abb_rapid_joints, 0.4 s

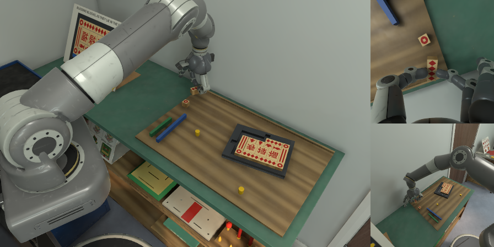R joints -13 68 34 65 -53 63 -54, 662 367 72, 1 6 -100, 8 100 6, 16, tips 0 -21 158, 30 108 169, 0 18 160, -30 108 169. Torso joints 840. Camera 124 -485 805, 36 64 -68, 87 -49 0
MoveAbsJ [-12.7,68.2,33.6,65.4,-52.9,63.3,-53.9], vmax, fine, tool0;
g_MoveTo 16.0;
Set_thumb [0.0,-21.4,158.0];
Set_index [30.3,108.4,168.9];
Set_middle [0.0,17.9,160.1];
Set_ring [-30.3,108.5,168.5];
Set_torso [839.6];

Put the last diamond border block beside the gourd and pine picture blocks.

MoveAbsJ [-2.7,62.4,32.9,76.7,-51.0,57.1,-42.2], vmax, fine, tool0;
g_MoveTo 1.3;
Set_thumb [0.0,-20.1,156.3];
Set_index [30.3,107.9,169.2];
Set_middle [0.0,14.4,159.2];
Set_ring [-30.3,107.9,168.9];
Set_torso [838.1];
